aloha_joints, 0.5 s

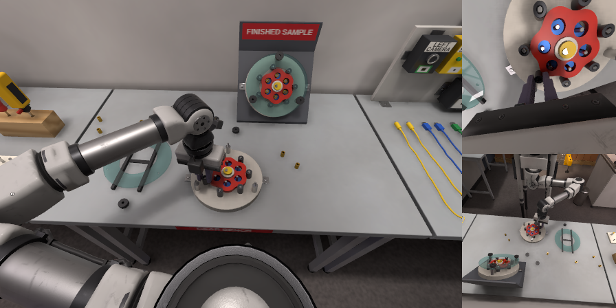R joints -84 97 86 134 82 88 -39, 569 93 55, 0 -1 -100, -20 -98 1, 17. Torso joints 623. Base. Head 3 50. Camera 247 4 549, 64 3 -77, 5 -100 0
[-1.458, 1.689, 1.510, 2.344, 1.437, 1.529, -0.684, 0.15, 0.623, 0.000, 0.000, 0.000, 0.046, 0.879]

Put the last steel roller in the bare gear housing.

[-1.452, 1.689, 1.523, 2.347, 1.451, 1.526, -0.692, 0.29, 0.623, 0.000, 0.000, 0.000, 0.046, 0.879]
